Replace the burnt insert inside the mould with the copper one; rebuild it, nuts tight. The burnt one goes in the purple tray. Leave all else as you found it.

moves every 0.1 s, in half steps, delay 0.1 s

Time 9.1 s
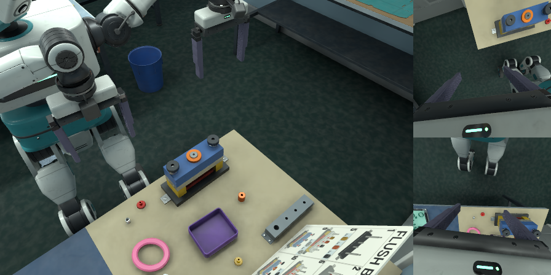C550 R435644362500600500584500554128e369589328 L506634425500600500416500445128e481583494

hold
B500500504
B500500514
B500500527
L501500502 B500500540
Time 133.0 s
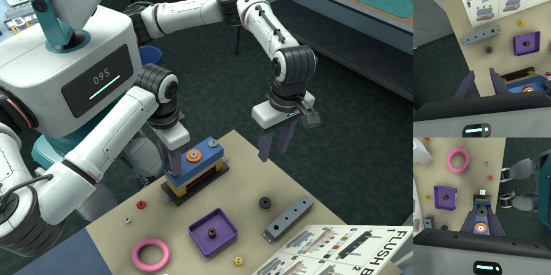C550 R475658356500600500446500584030e431605296 L537653362500600501413500450046e516592433

R500504500500614500500e494478500
R501504498500616500500
R501504498500618500500
R501504498500618500500
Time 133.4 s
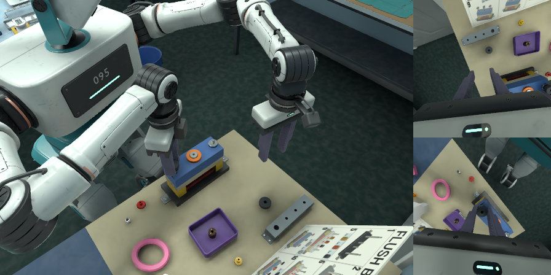C550 R475658356500600500527500596030e430601296 L537653362500600501413500450046e516592433

R501504498500616500500e493478502
R501504498500616500500
R501504498500616500500
R501504498500616500500
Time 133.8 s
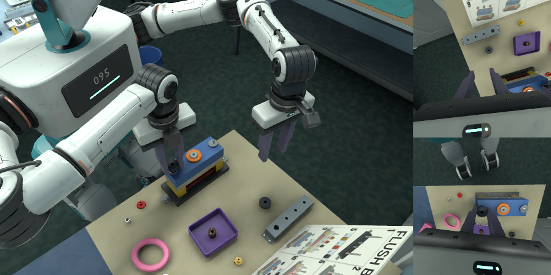C550 R475658356500600500591500541030e429597297 L537653362500600501413500450046e516592433

R501504498500616500500e493474504
R501504498500618500500
R501504498500618500500
R501504498500616500500
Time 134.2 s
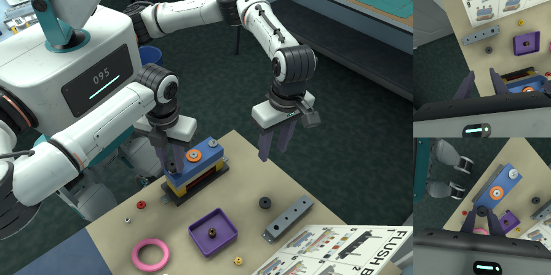C550 R475658356500600500590500457030e427592297 L537653362500600501413500450046e516592433

R501504498500616500500e491472508
R501504498500616500500
R501504498500616500500
R501504498500616500500
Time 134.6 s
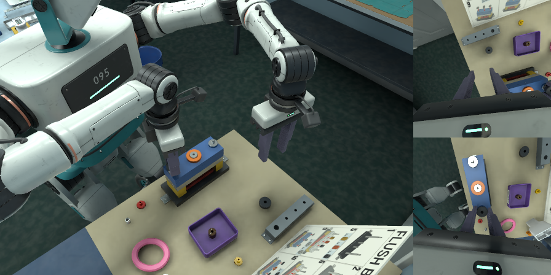C550 R475658356500600500525500403030e426586299 L537653362500600501413500450046e516592433

R501504498500616500500e490468514
R501504498500618500500 Le497494503
R501504498500618500500
R501504498500616500500
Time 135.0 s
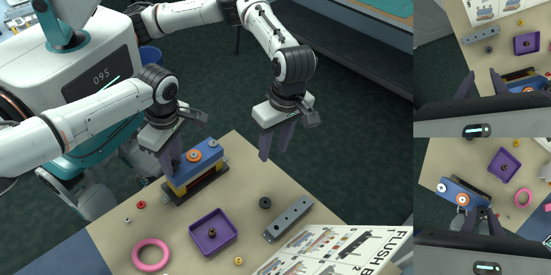C550 R475658356500600500442500418030e424580302 L537653362500600500413500450046e516592433

R501504498500616500500
R501504498500616500500
R500504500500616500500
R500504500500608500510e489462528
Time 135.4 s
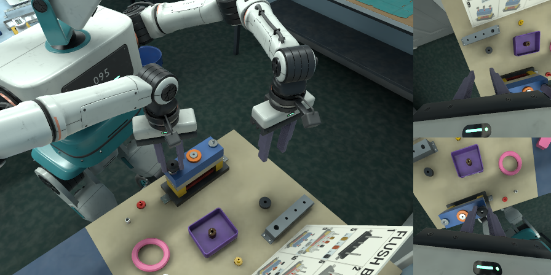C550 R475658356500600500400500491030e422573305 L537653362500600501413500450046e516592433

R501504498500568500500
R501504498500526500500
hold
hold
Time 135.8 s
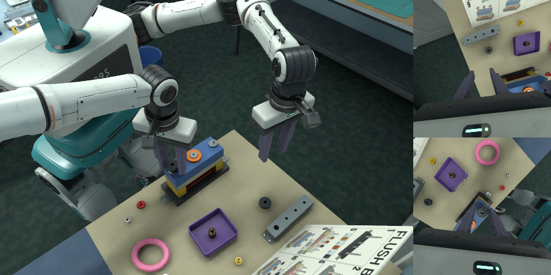C550 R475659355500600500405500533040e420568309 L537653362500600501413500450046e516592433

hold
R500500500500450500500
R500500500500400500500
R500500500500384500500
R500500500498382499500
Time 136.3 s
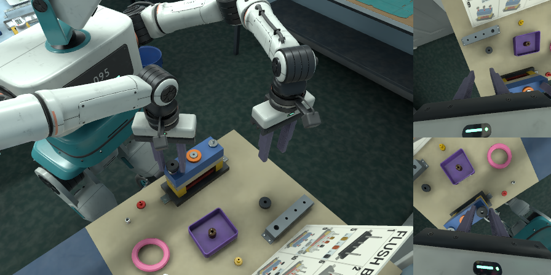C550 R475659356500600500400500496040e421572306 L537653362500600501413500450046e516592433

R500500500498382499500
R500500500500382500500
R500500500500382500500e508530486
R500500500500382500500
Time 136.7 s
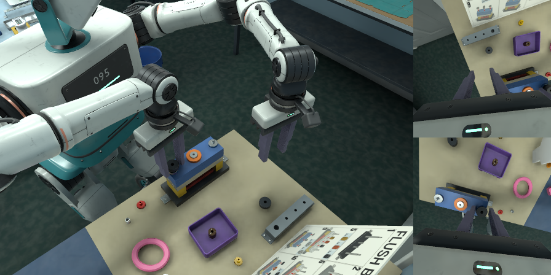C550 R475659356500600500440500420040e424579302 L537653362500600501413500450046e516592433

R499500502500382500500
R500502500500382500500
R500502500500382500500e507524492
R500500500500382500500
